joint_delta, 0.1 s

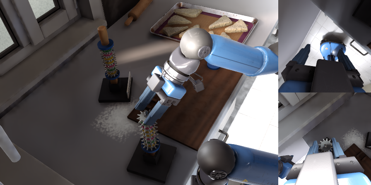R joints -28 33 92 3 -83 -4, 657 103 251, 56 36 -75, 54 -84 0, 48. L joints 6 11 104 0 -115 -6, 488 257 82, 0 0 -100, 0 -100 0, 94. Torso joints 789. Base. Camera 550 561 818, 17 -67 -72, -98 -14 -10

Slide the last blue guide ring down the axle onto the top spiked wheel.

R502487547501466500500 L500499502500499500500 B500500500
